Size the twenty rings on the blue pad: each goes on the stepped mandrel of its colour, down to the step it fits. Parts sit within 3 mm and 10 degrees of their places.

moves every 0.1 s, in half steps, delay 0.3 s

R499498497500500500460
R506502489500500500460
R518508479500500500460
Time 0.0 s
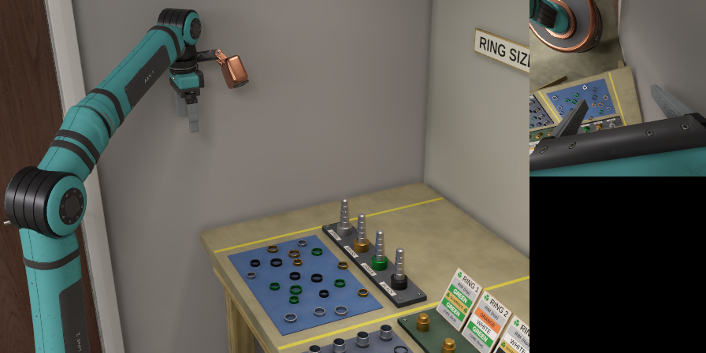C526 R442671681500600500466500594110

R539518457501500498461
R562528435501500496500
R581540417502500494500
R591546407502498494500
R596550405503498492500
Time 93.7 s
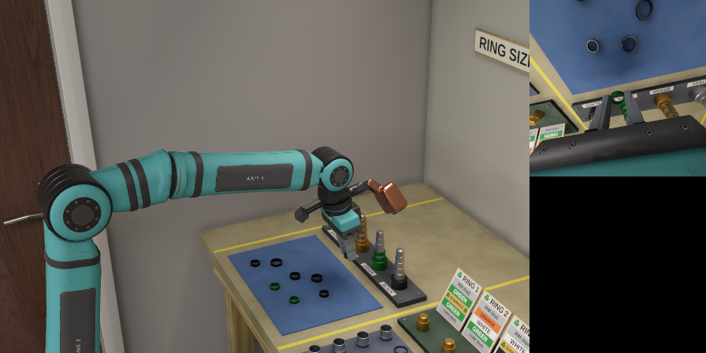C526 R538733632519598508463500593024

R551486527
R531496516
hold
hold
hold
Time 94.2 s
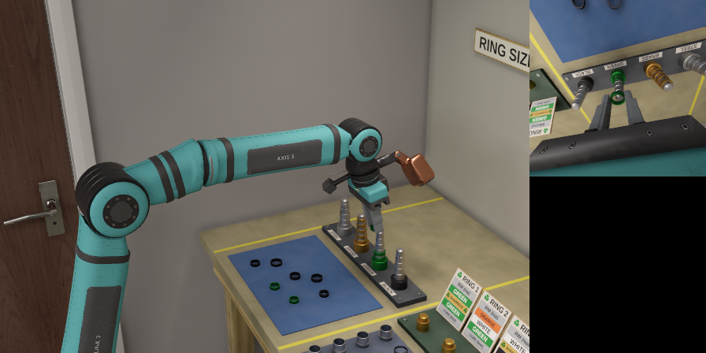C526 R552724640519598507463500593024

hold
R498508500
R498522500
R498542500
R498556500
R499558498
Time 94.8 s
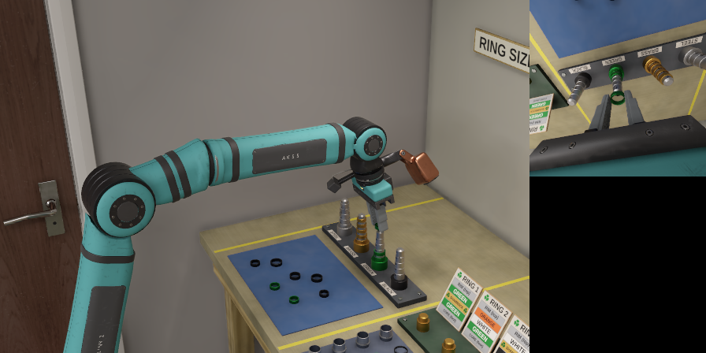C526 R553725641519598508463500593024

R499550498
R499536498
R499524498
hold
hold
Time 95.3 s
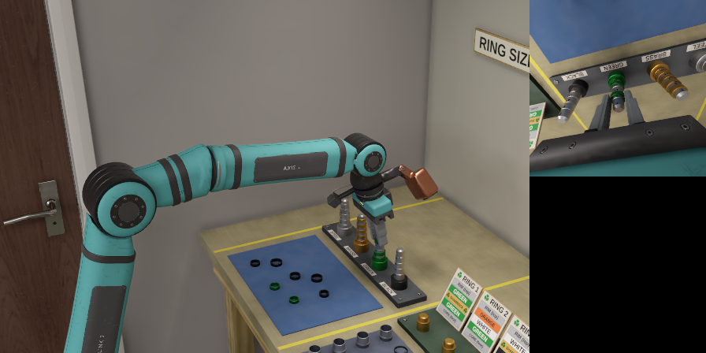C526 R553736641519598508463500593024

hold
R498500500500500500510
R498500500500500500508
hold
hold
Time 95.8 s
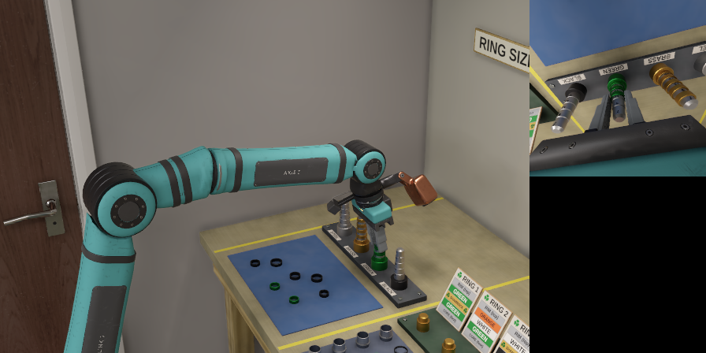C526 R553738641520598508463500593024

R489494495
R474494489
R444492477
R409494469
R380500461
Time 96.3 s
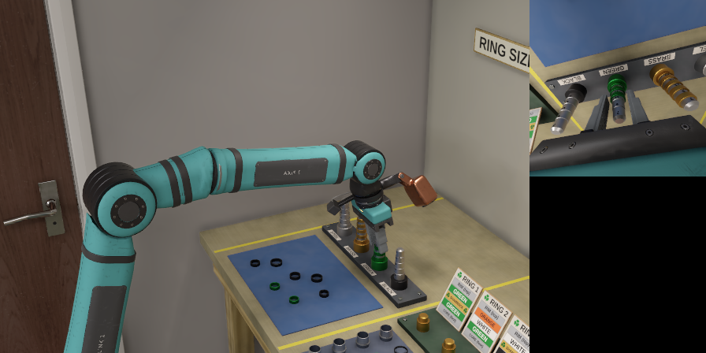C526 R552738640519598508463500593032

R363508461
R357518464
R356524467
R355528472
R355530472
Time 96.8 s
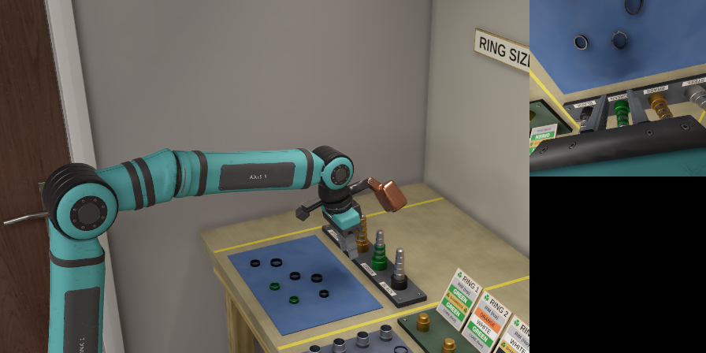C526 R527740633520598508463500593032

R362532474
R374532475
R398528479
R425520485
R455512491
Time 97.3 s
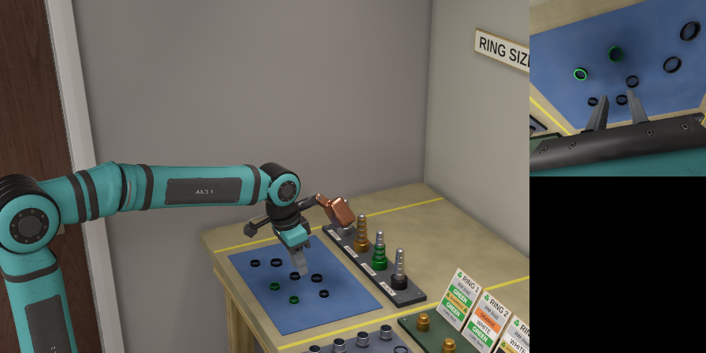C526 R501746628520598508463500593032

R476506496
hold
hold
hold
R499508498
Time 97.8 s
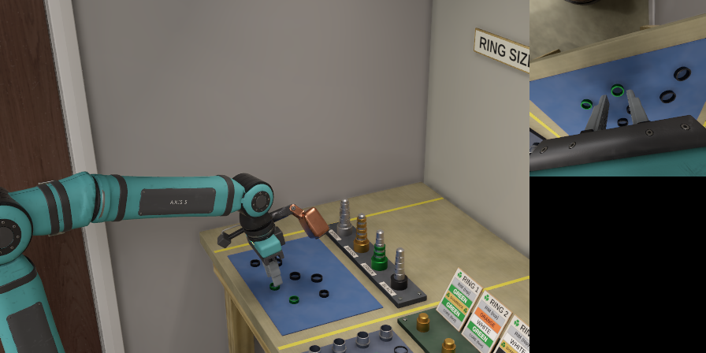C526 R491749626520598508463500593032

R499520498
R499526498
R498524500
R498514500
hold
hold
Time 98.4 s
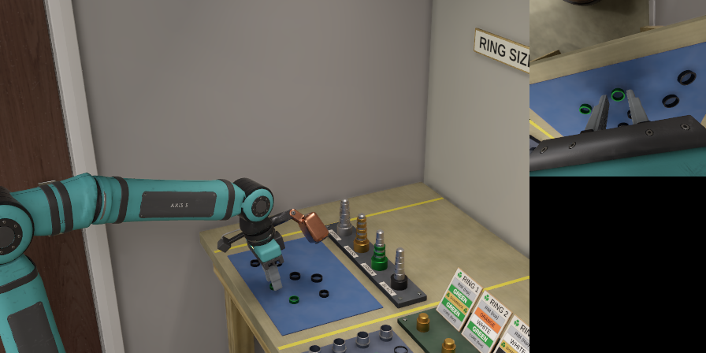C526 R491753626519598508463500593032

hold
R498498500500500500483
hold
hold
hold
R500494498
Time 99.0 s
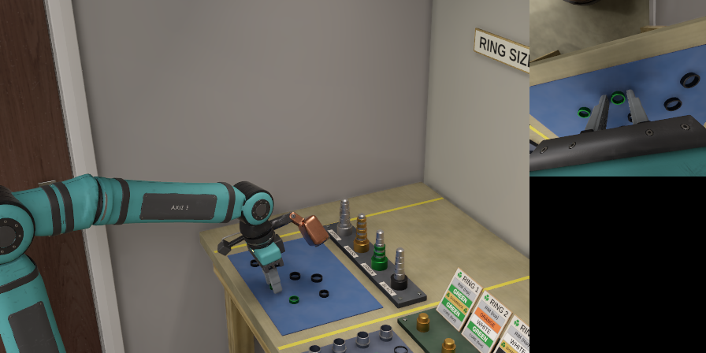C526 R491754626519598508463500593023

R500480498500500500490
R508462500
R531436508
R561418513
R590414521
R608418523
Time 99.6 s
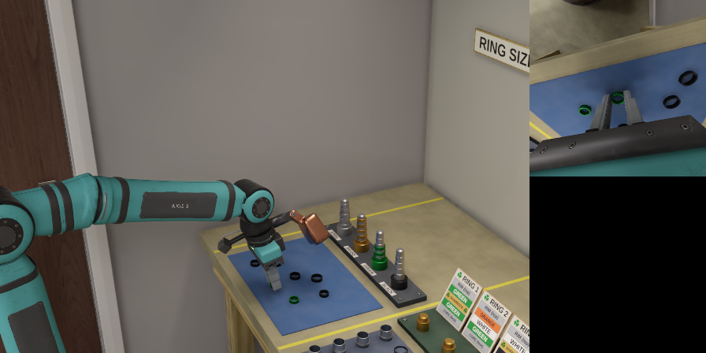C526 R492751626519598508463500593022

R619428527
R625434528
R629444529
R633450530
R635460531
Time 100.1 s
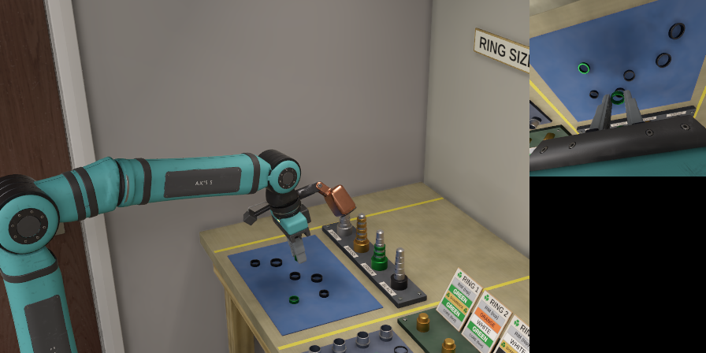C526 R511734631519598508463500593022

R635466531
R625476528
R611484525
R584492518
R557496511
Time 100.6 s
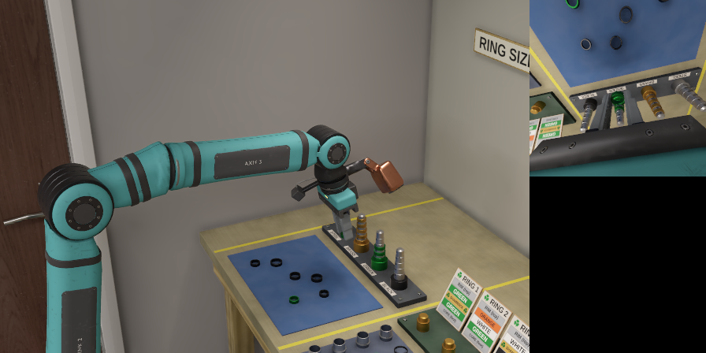C526 R539726637519598508463500593022

R530498506
hold
hold
hold
hold
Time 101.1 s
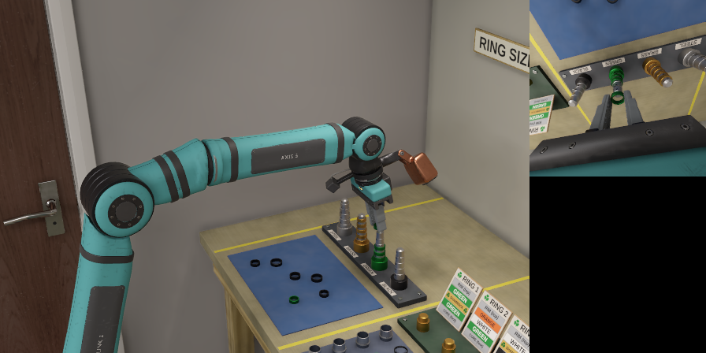C526 R553725640519598508463500593022

R498504500
R498514500
R498530500
R498540500
R499542498
R499538498
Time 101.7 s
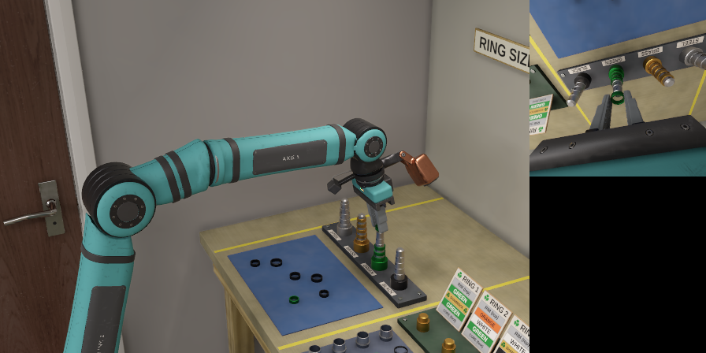C526 R554727641519598508463500593022

R499526498
R499518498
R499508498
hold
hold
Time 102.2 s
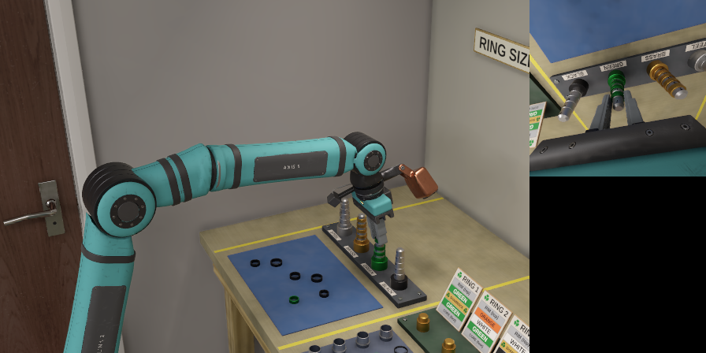C526 R553734641519598508463500593022

R499498498500500500500
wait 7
R499498498500500500510
R499498498500500500508
hold
R489496495
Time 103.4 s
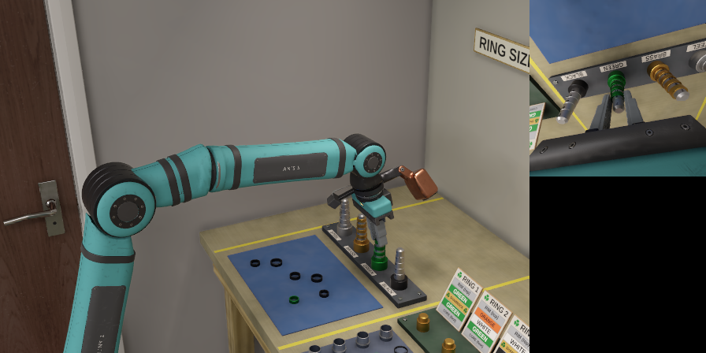C526 R553734641520598508463500593025

R474496489
R446496476
R415498462
R392506448
R379516438
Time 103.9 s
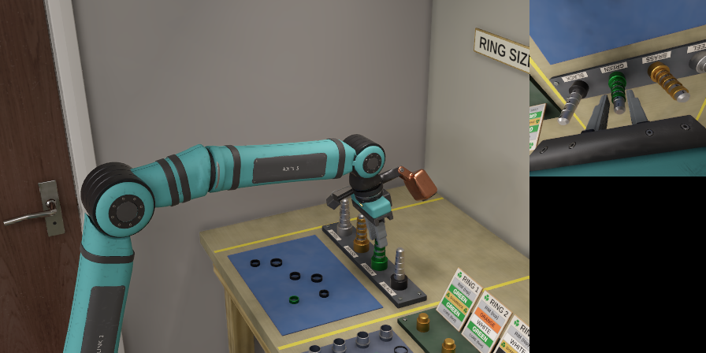C526 R551735640520598508463500593031

R379528432
R382536429
R382542429
R384544429
R391542433
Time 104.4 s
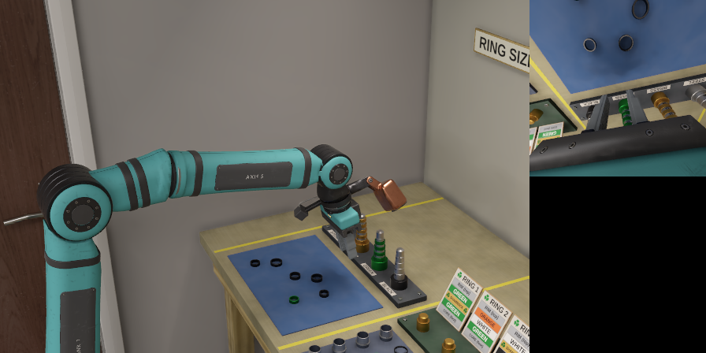C526 R530738629520598508463500593031

R402538438
R422530451
R443522465
R464512479
hold
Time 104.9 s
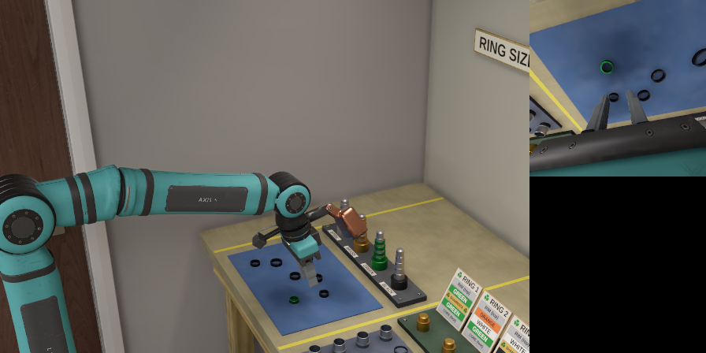C526 R507747615520598508463500593031

hold
hold
R498500500
R498510500
R498522500
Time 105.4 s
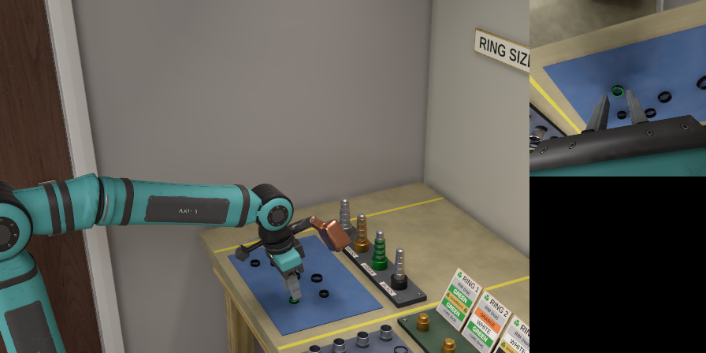C526 R502749611520598508463500593031

R498526500
R500522500
R498514500
hold
hold
hold
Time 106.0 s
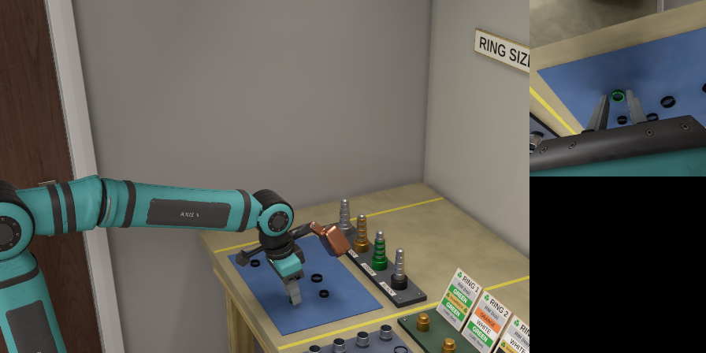C526 R502753612520598508463500593031

R499496498500500500483
hold
hold
R500498500
R500496500
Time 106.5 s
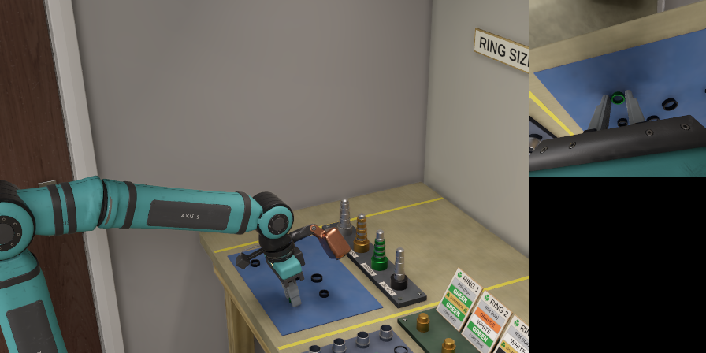C526 R502754611519598508463500593021

R500484500
R503466503500500500490
R521438514
R545420526
R573412539
R588418550
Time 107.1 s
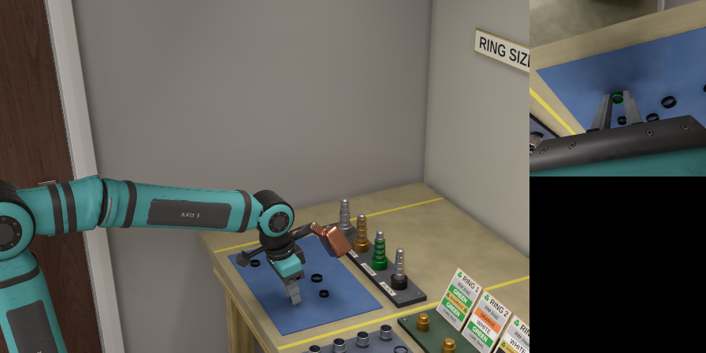C526 R502751612519598508463500593021

R599426556
R604434560
R608442561
R612450562
R614458563
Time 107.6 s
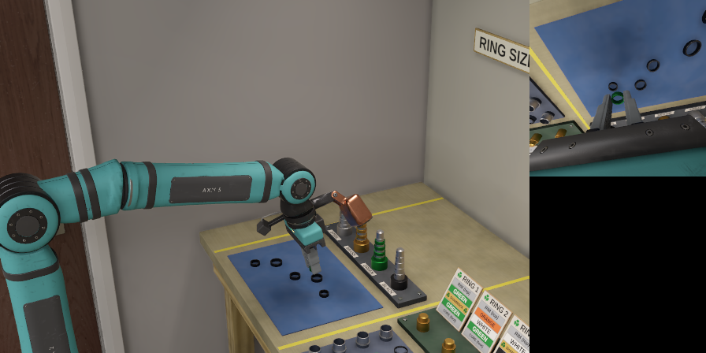C526 R518735621519598508463500593021

R614466563
R607476559
R592484551
R569492538
R545496526
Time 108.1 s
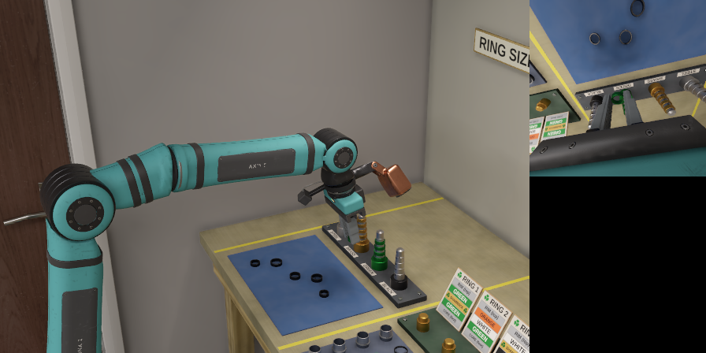C526 R541726634519598508463500593021

R523498514
hold
hold
hold
R499506498
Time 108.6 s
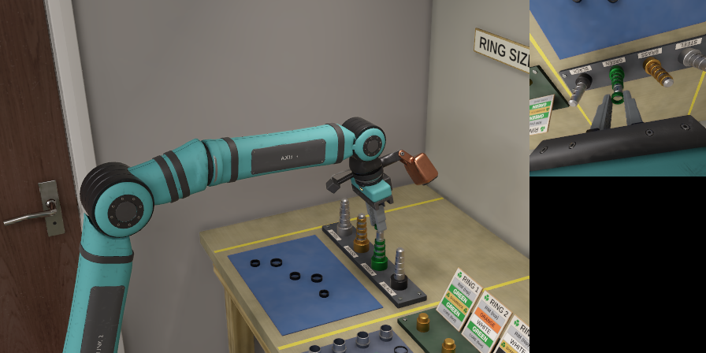C526 R553725641519598508463500593021

R499516498
R499526498
R498530500
R498528500
R499524498
R499510498
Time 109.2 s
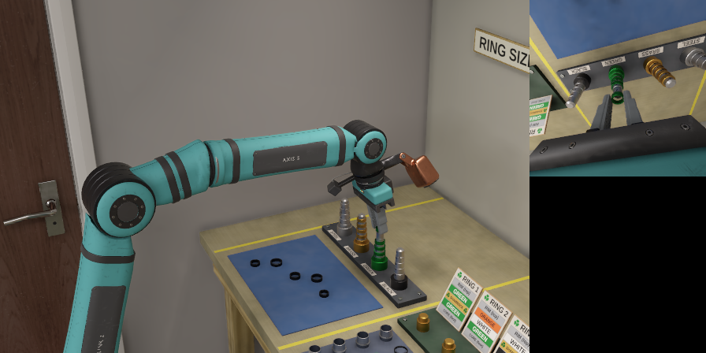C526 R553727641519598508463500593021

hold
hold
R499500498500500500517
hold
hold
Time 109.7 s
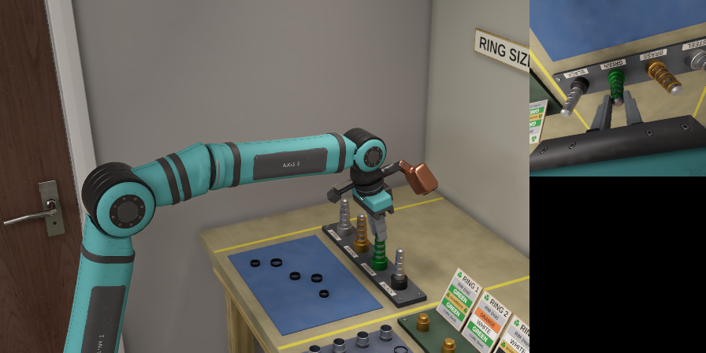C526 R553731641519598508463500593021

hold
R496496499
R485494494
R468494488
R437494482
R408498480
